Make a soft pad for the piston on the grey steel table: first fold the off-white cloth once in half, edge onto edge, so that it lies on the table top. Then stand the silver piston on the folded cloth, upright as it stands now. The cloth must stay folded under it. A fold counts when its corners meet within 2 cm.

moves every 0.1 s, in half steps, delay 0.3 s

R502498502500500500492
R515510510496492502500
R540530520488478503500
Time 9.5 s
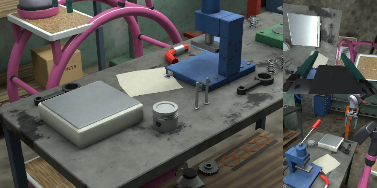C527 R431611623500600500435500576080e399505705

R565550533481464506500
R582564541475456507500
R592570546473452507500
R596572546473450507500
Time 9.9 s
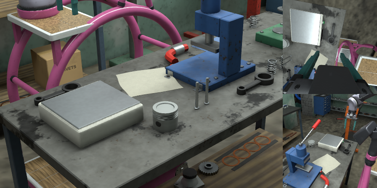C527 R436615626499600495428503569072e400505706

R596572546473448507500
R598572548471448507500
R600572548471448507500
R600572548473448507500
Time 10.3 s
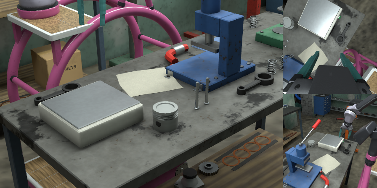C527 R455630634498597476408508539072e408506708

R592566546475452507500e604538541
R582558541477458506500e598540546
R571552535479464504500e591542550
R563544531481468504500e581542553
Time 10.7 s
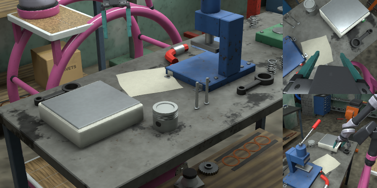C527 R476646644506590458400506500072e427511713

R552534525486474503500
R531518515492486501500
R510504505496496500500
R500496498
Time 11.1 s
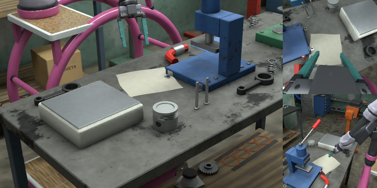C527 R490657651515584448403501474072e446520723

hold
hold
hold
hold
